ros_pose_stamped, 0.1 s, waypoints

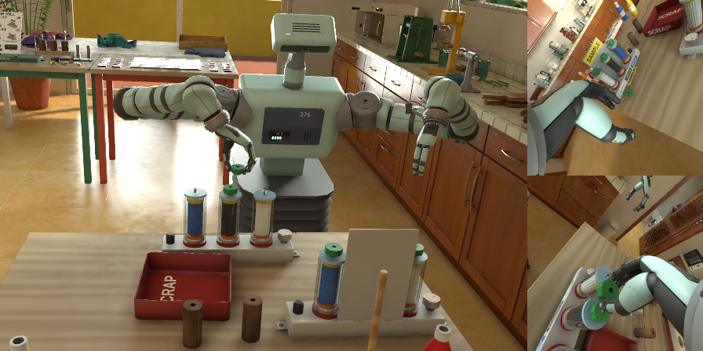R 497 -204 1035, 0 1 -100, 28 96 1, 26, tips 13 18 104, 20 58 105, 5 56 105. L 517 256 1051, 0 0 -100, -87 50 0, 48, tips 13 -9 105, 20 -69 105, 5 -70 105. Base. Camera 1754 -337 1518, -92 14 -37, 13 99 7
right_pose: {position: {x: 0.4967, y: -0.2037, z: 1.0354}, orientation: {x: 0.144, y: 0.990, z: 0.004, w: 0.000}}
right_gripper: {position: 0.0263}
right_thumb: {thumb_x: 0.0127, thumb_y: 0.0181, thumb_z: 0.1045}
right_index: {index_x: 0.0197, index_y: 0.0579, index_z: 0.1051}
right_middle: {middle_x: 0.0051, middle_y: 0.0560, middle_z: 0.1054}
left_pose: {position: {x: 0.5171, y: 0.2562, z: 1.0514}, orientation: {x: -0.500, y: 0.866, z: 0.002, w: 0.001}}
left_gripper: {position: 0.0481}
left_thumb: {thumb_x: 0.0131, thumb_y: -0.0088, thumb_z: 0.1045}
left_index: {index_x: 0.0202, index_y: -0.0692, index_z: 0.1055}
left_middle: {middle_x: 0.0050, middle_y: -0.0697, middle_z: 0.1054}
base: {forward: 0.0000, left: 0.0000, turn_left: 0.000}

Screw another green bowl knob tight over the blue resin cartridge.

right_pose: {position: {x: 0.5074, y: -0.2757, z: 1.0354}, orientation: {x: 0.144, y: 0.990, z: 0.001, w: 0.000}}
right_gripper: {position: 0.0121}
right_thumb: {thumb_x: 0.0147, thumb_y: 0.0428, thumb_z: 0.0972}
right_index: {index_x: 0.0184, index_y: 0.0458, index_z: 0.1023}
right_middle: {middle_x: 0.0049, middle_y: 0.0441, middle_z: 0.1010}
left_pose: {position: {x: 0.5172, y: 0.2569, z: 1.0513}, orientation: {x: -0.498, y: 0.867, z: 0.002, w: 0.001}}
left_gripper: {position: 0.0480}
left_thumb: {thumb_x: 0.0136, thumb_y: -0.0088, thumb_z: 0.1046}
left_index: {index_x: 0.0201, index_y: -0.0694, index_z: 0.1054}
left_middle: {middle_x: 0.0044, middle_y: -0.0702, middle_z: 0.1053}
base: {forward: 0.0001, left: -0.0001, turn_left: 0.000}
